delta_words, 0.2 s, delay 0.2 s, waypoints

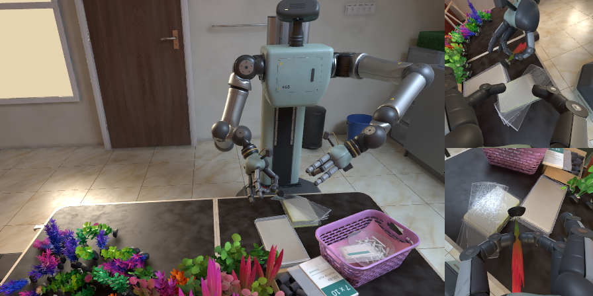R 154 593 902, 41 67 -62, -74 -16 -65, 3, tips 0 -14 128, 23 77 145, 0 7 130, -23 78 145. L 286 529 915, -82 57 2, 26 35 90, 41, tips 0 30 129, 23 -102 129, 0 -28 131, -23 -102 129. Camera 673, -1 42 91, 100 3 0

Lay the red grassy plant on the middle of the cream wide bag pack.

R left 60 near 20 tipaway 2 ccw 22 tipleft 3 close 3t500504498i500500500m500495497r500500500 L left 110 up 20 near 20 cw 2 tipright 2 open 1t500500500i500499500m500500500r500499500
